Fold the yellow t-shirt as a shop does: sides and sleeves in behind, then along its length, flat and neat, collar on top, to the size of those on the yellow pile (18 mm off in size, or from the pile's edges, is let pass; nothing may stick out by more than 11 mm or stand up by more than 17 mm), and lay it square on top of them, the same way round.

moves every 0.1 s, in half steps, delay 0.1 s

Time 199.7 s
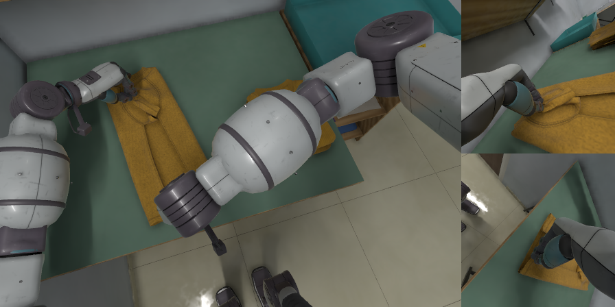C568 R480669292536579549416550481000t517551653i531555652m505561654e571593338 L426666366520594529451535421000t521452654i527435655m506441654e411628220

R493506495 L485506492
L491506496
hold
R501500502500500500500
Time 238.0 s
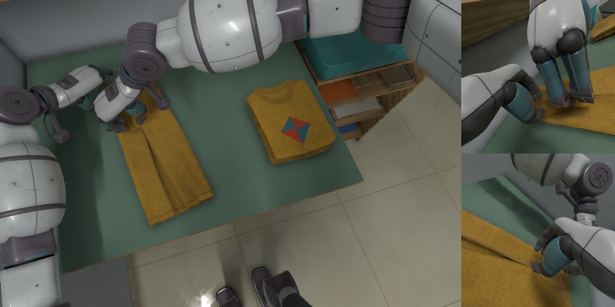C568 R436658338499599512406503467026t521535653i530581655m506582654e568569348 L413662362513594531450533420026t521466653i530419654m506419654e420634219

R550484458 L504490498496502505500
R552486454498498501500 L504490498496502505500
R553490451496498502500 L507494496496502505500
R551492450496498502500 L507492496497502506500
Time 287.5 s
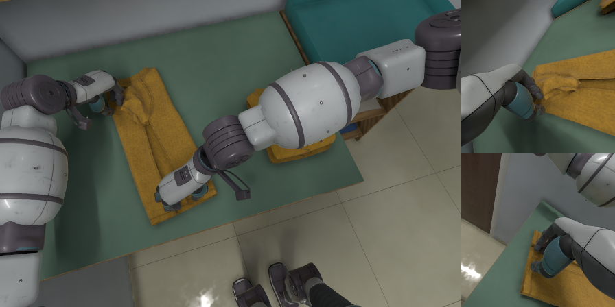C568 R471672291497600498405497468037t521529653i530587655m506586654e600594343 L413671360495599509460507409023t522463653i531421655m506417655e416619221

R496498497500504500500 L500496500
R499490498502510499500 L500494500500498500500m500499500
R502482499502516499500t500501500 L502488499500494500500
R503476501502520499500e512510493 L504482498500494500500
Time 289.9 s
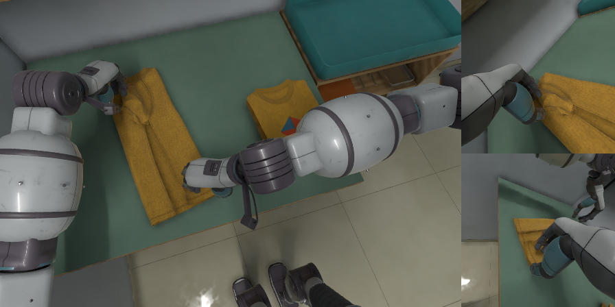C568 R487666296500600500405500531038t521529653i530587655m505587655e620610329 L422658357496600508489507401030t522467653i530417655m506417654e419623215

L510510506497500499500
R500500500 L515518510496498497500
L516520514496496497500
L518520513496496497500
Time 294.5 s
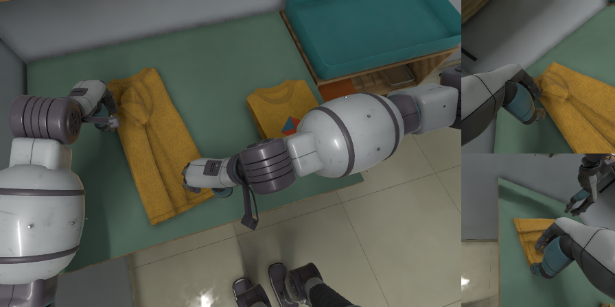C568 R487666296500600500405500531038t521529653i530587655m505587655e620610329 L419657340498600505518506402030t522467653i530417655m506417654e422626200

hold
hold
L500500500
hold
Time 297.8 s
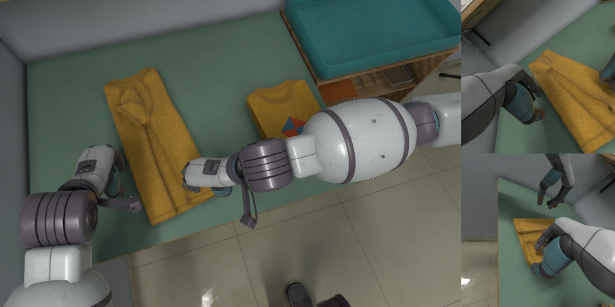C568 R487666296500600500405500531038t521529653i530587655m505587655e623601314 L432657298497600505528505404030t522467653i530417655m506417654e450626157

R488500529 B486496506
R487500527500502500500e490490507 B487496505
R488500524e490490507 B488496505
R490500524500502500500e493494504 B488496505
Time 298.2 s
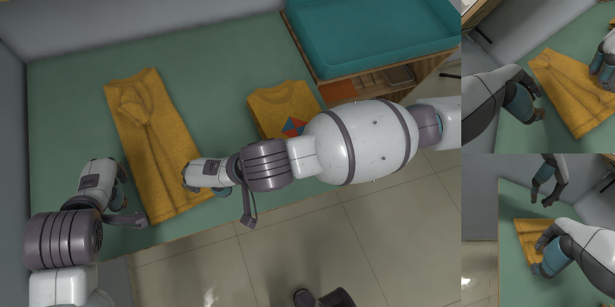C568 R487666296500600500405500531038t521529653i530587655m505587655e624600312 L434657292497600505529505405030t522467653i530417655m506417654e453626152

R490500524e494496501 B488497505
R491498521501502502500e494496501 B490497504
R491498516e495496503 B491497503
R493502517500502500500 B491497503
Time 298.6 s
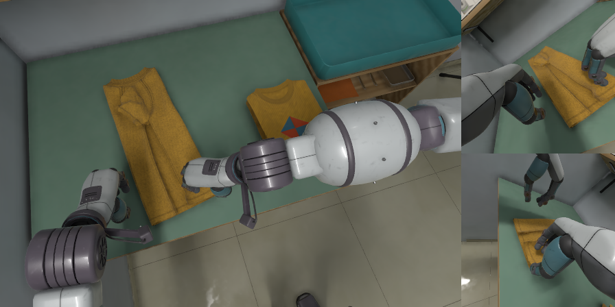C568 R486666296500600500405500531038t521529653i530587655m505587655e624599309 L437656285497600505531506405030t522467653i530417655m506417654e458626146

R493502517 B492497503
R494498514 B494498503
R496500509 B495499502
R496502509500502500500 B496499502
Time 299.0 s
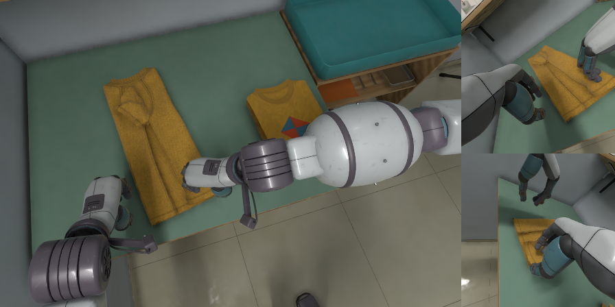C568 R487666296500600500405500531038t521529653i530587655m505587655e624598308 L438657282497600505531506405030t522467653i530417655m506417654e460626143

R497502506 B497499501
R498500505 B497499501
hold
hold
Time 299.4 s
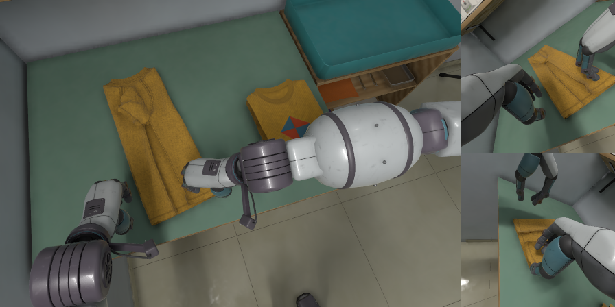C568 R487666296500600500405500531038t521529653i530587655m505587655e624598307 L439657280497600505532505405030t522467653i530417655m506417654e462626142

hold
hold
R500502500500502500500 L506506499500506500500t500503500i500497500m500497500
R503502501500504500500 L512510498500512500500m500496500
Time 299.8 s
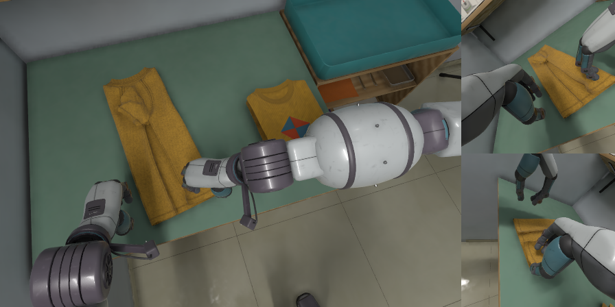C568 R486666296500600500405500532038t521529653i530587655m505587655e624598307 L439657280497600505531505405030t522467653i530417655m506417654e461626141

R503502501500506500500 L518514495500516500500
R503504501500508500500 L520516494502520499500
R503506501500508500500 L520520494502522499500t500501500
R503506501501508502500 L520520494501524497500
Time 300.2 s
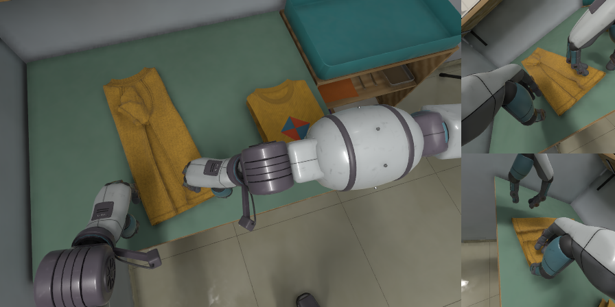C568 R487667296500600499407500536038t521529653i530587655m505587655e625600305 L443660279498600505518506402036t522470653i530414655m506413654e460624138

R503506501501510502500 L520522496501528497500
R504508503502512499500 L518522495502528499500
R503510501502510499500 L516522496502528499500
R502510499500508500500 L513524495499528498500
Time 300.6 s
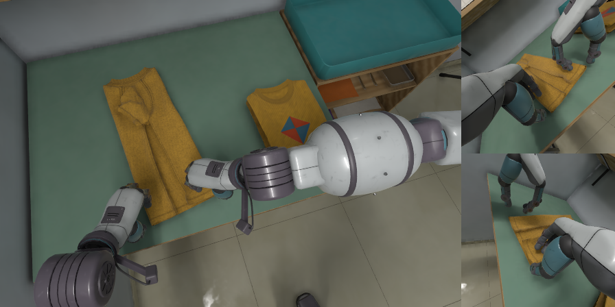C568 R488668297499600500410499543038t521529653i530587655m505587655e625603304 L447665278499600506498506400037t521471653i530414655m506413654e456621137

R502512499500506500500 L507524496499522498500
R501510502 L506522499501514497500
R500510500 L506520499
R500510500 L505518497500502500500
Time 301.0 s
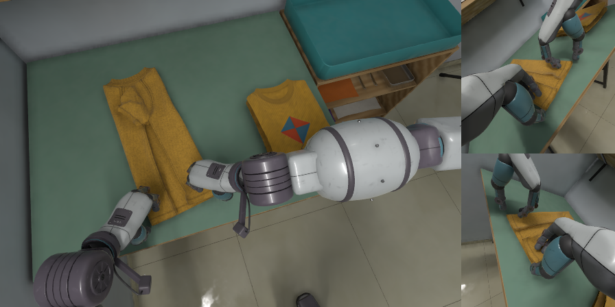C568 R488671297499600500411499547038t521529653i530587655m505587655e625605302 L449670278501600506484506402037t521471653i530414655m506413654e455619137

R502510499 L504518498
R500510500 L502516499
R500508500 L502512499
R500508500 L502510499
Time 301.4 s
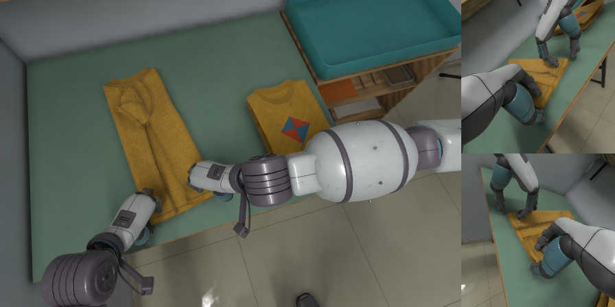C568 R488673297499600500411499546038t521529653i530587655m505587655e625605302 L450673277501600506483506402037t521471653i530414655m506413654e456620137

R500504500
hold
Ri499500500
hold
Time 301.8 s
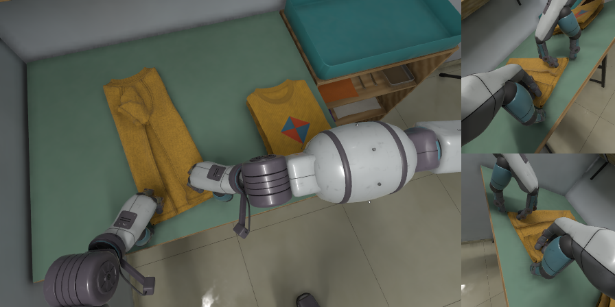C568 R488673297499600500411499546038t521529653i529587655m506587654e625606301 L450674277501600506483506402037t521471653i530413655m506413654e456620137

Rm501501499 Li499499500
R500502500 L500504500t500500501m500501501
R500504500
Ri500500499 L500506500
R500506500
Rm500500501
Li501500500m500500499
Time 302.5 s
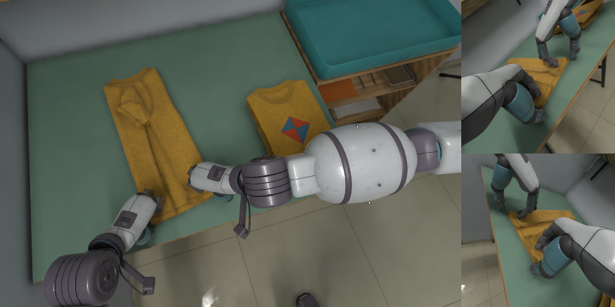C568 R488674296499600500411499546038t521529653i529588654m506588654e625606301 L450674277501600506483506402036t521470654i529413655m506413655e456620137

Ri501499500m499500501 Lt501501500
Ri501499501
Rt500502500i500501501m500499501 Lt500498500i500502500m500502500
R499504503500500500500t500505500i500497500m500495500 L501506502500500500500t500495500i500505500m500505500
Ri500495500
R496504502500500500500t500504500m500494500 L500504504497500499500t500494500i500505500m500505500
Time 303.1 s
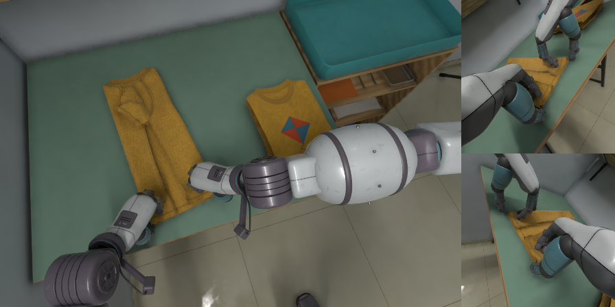C568 R488674297498600501411498546032t521533653i530586655m506584654e626606301 L450674277501600505483505402032t521469654i530417655m506417654e456620137

Rt500504500i500495500m500495500 Lt501493499i500505500m500505500
R498504501500500500500t500504500i500494500m500495500 L501502506t501493499i500505500m500505500
R498504501t500504500m500494500 L500502504t500494500i500506500m500505500
R498504501t500504500i500494500 L499502503i500506500m500505500
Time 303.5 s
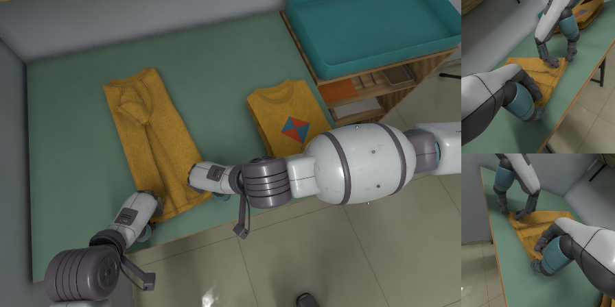C568 R487674297497600502411497546022t522537653i530581655m506579655e625606301 L450674278501600504483504402019t522462653i530422655m506422654e456620139

Rt500504500i500493500m500494500 Lt500496500i500506500m500505500
R499504503t500504500i500493499m500494499 L498502501498500501500t500495500i500507500m500505500
Rt499504500i500492499m500494499 L499502503t500495500i500507500m500505500
R499504503t499504500i500492499m500494499 Lt500495500i500508499m500506500
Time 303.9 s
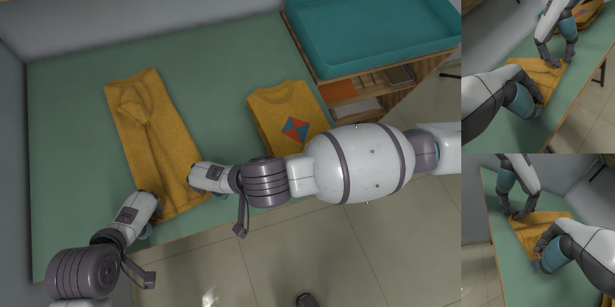C568 R487674297497600501411497546012t522542653i530575655m506573655e625606301 L450674279501600504483504402008t522457654i530428656m506428655e456621140

R498504501t500504500m500495500 L500502500t500495500i500509499m500506500
R498504501t500505500i500494500m500495500 L500504500t500495500i500508499m500506500
R498504501t500505500i500494500m500495500 L499502503t500494500i500508499m500506500
Rt500505500i500493500m500494500 Lt500493499i500504499m500506499
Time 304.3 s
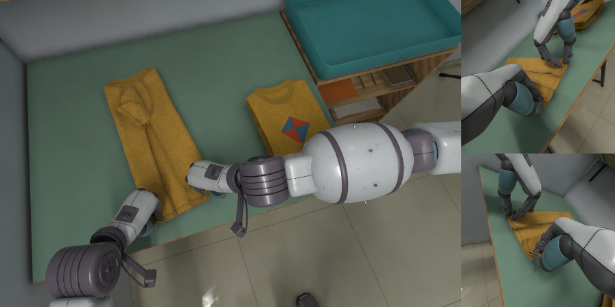C568 R486674298498600502411497546002t522546654i530569656m506569655e624606301 L450674280501600504483504402000t522454654i530434656m506434655e456621140

R501504502t500506500i500492499m500494500 L499504503t500494499i499504499m500503499
R500504500t500507499i500492498m500498499 Lt501485495i499511496m501504497
R498504501t501514496i499489496m501494497e497494504 Lt502475491i499517493m501507496
Rt502524491i499483493m501490495 Lt503468488i498522491m501509496
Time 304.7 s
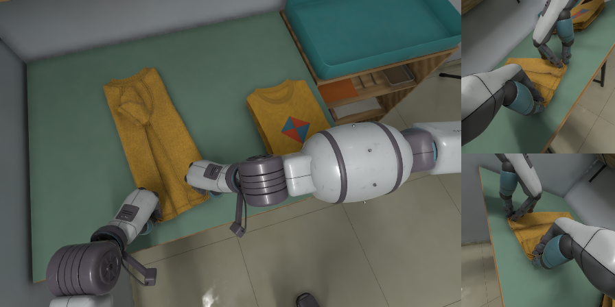C568 R486673298498600502411497546000t521546655i530565656m505567656e624606301 L450674280501600504483504401000t521453654i530435656m506437654e456621141

Rt503531487i499478491m501488495 Lt503469488
L501502502
Li494518492
L500502500
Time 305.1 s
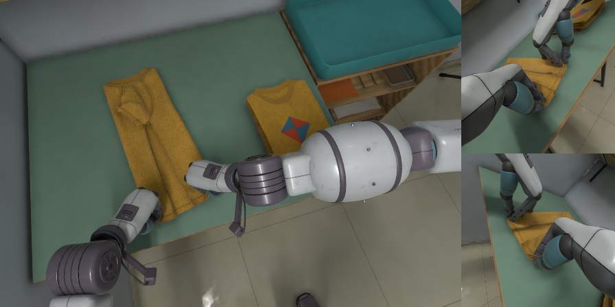C568 R486674298498600501411497546000t519548654i525565655m506563654e623605302 L450674280501600504483504401000t522451654i535439654m506438654e456621141

hold
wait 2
R503498501500502500500 L499496498501498502500
R504492498503504501500 L501490497501496502500
R504486495503506501500 L502486495501494502500
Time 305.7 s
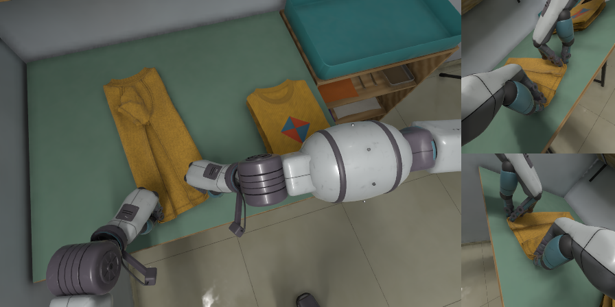C568 R486673298498600501412497547000t519548654i525565655m506563654e624605302 L450674280500600504484504401000t522451654i536441654m506438654e456621140

R504484495504506500500 L501482493502494504500
R505484493505506502500 L502484490502494504500
R505486488505506502500 L505486488504494503500
R509488486505506502500 L506488486506494503500
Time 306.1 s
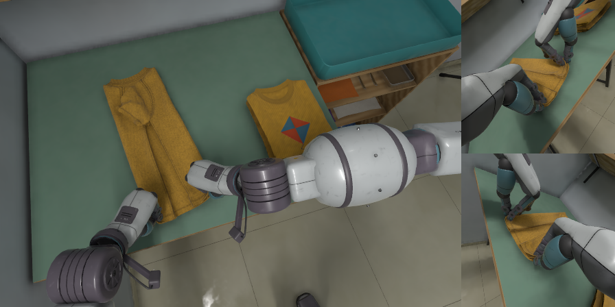C568 R487670297497600505414495551000t519548654i525565655m506562654e625607301 L451670278498600506489505401000t522451654i536441654m506438654e456621137

R509488486506504503500 L505488484506496503500
R510490485506504503500 L507490483506496503500i492515494
R509492484506504503500 L508494485505496502500
R508496485505504502500 L508498485505496502500
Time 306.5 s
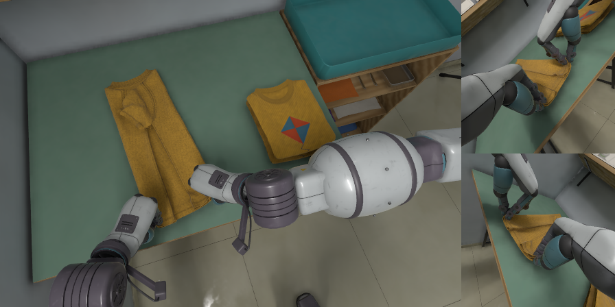C568 R488667294495599509416491553000t519548654i525565655m506562654e626608299 L451667275495599510492510401000t522451654i537441654m506438654e458621132

R507498487504502503500 L505498488i491515493
L503500494
hold
Li493517492
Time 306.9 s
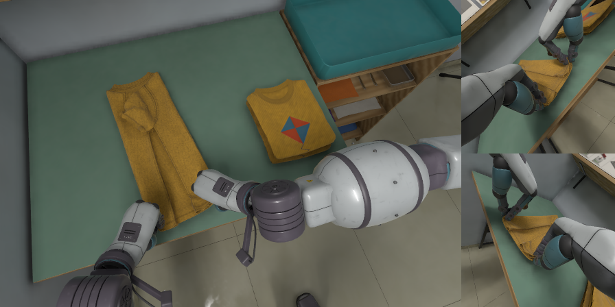C568 R490666292493599512417488554000t519548654i525565655m506562654e628610298 L453667273494599512493512401000t522449654i536439655m506438654e459621128

hold
hold
Li501521491m501511494
hold
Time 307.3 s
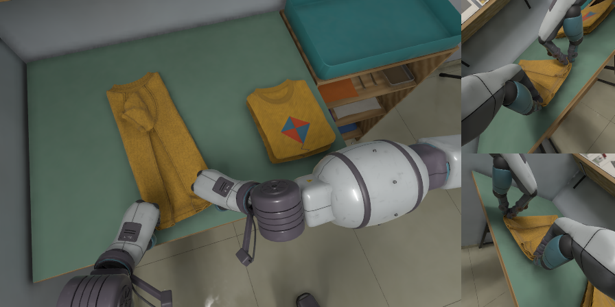C568 R490666292493599512417488554000t519548654i525565655m506562654e628610298 L453667273494599512493512401000t515448653i526435655m506437655e459621128

R502502499
Lt509473489
hold
hold
R504500491e499498503 L502500492500498500500
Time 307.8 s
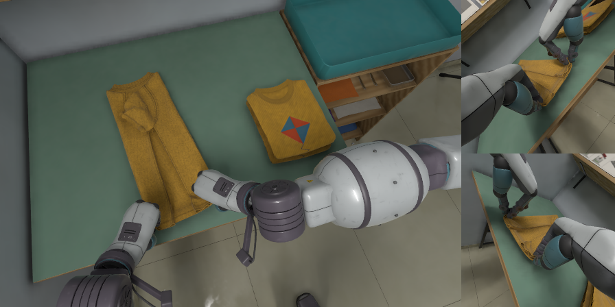C568 R490667292493599512417488554000t519548654i525564655m506562654e628610298 L453667273494599512493512401000t515449653i527435655m506437655e459621128

R508498482e501500502 L508498485
R511496478500502500500e504504498 L511498478
R514496475 L513496473
R515496469 L515496469500498500500
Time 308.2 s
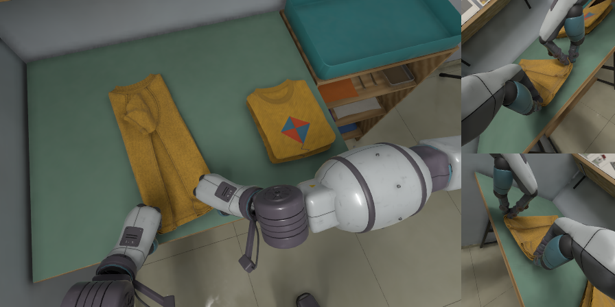C568 R491666289493599512417488555000t519548654i525564655m506562654e629610298 L454667270494599512494512401000t515449653i527435655m506437655e459620125

R516498466 L516496466
R518496466 L518496466500498500500
R520494465 L519496463
R520494460502502499500e507508492 L520494460500498500500e514492458
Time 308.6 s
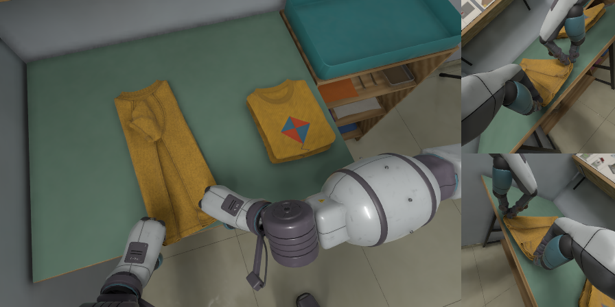C568 R495665282493599512417488555000t519548654i525564655m506562654e631613296 L457665263494599513495512401000t515449653i527435655m506437655e461619118

R521496459e504508491 L520494457e516492458
R520494457499502498500e506510490 L520494457499498498500e514488458
R522496456e508512489 L520496457499498498500e511486458
R520494457e506512490 L521494459500498500500e511486458
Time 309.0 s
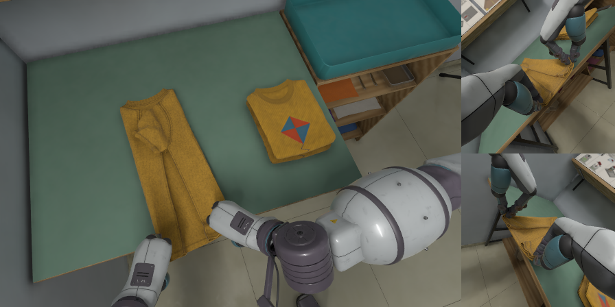C568 R499664273494599513418488556000t519548654i525564655m506562654e632615294 L462664254494599513497512401000t515449653i527435655m506437655e464616108

R521496459e505514488 L521496459500498500500
R520494462500502500500e505512488 L518494461500498500500
R518494461e503512489 L519494463500498500500
R517496464e502512487 L520496465
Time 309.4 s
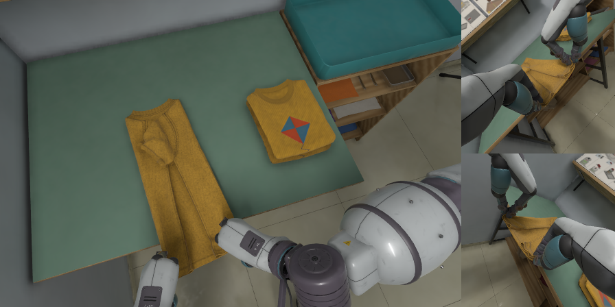C568 R504662263494599512419488557000t519548654i525565655m506562654e634618291 L467663244494599513498513401000t515449653i527435655m506437655e467612097

R516498466e502512487 L518498466499498498500
R515494469e502508490 L514496470
R514496472500502500500e500508491 L513498473498498501500
R511498478 L511496478
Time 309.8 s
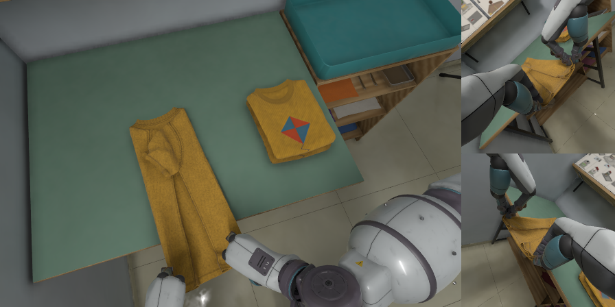C568 R507662256494599512419488557000t519548654i525565655m506562654e634620289 L470662238494599513499513401000t515449653i527435655m506437655e470610091

R508498482 L510498481
R506498490
L501500497
hold
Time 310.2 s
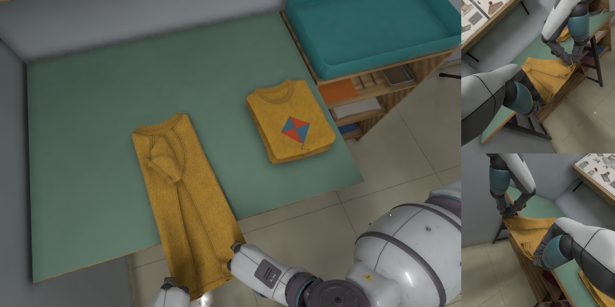C568 R509661252494599512419488557000t519548654i525565655m506562654e635621287 L472661234494599512500512401000t515449653i527435655m506437655e471608088

L500500500
hold
hold
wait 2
R497488506500502500500 L497488506
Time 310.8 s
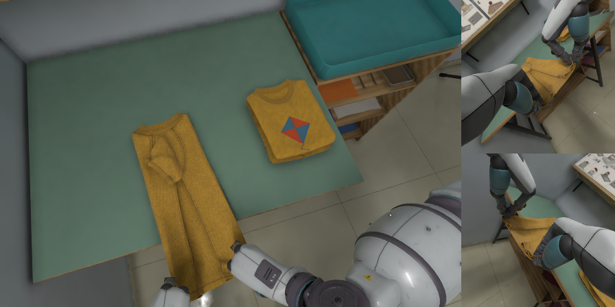C568 R509661252494599512419488557000t519548654i525565655m506562654e635621287 L472661234494599512500512401000t515449653i527435655m506437655e471608088

R494476510 L493476513
R492470515500504500500 L491470516
R492470518500504500500 L492470518
R490468519500504500500e487486514 L489468522
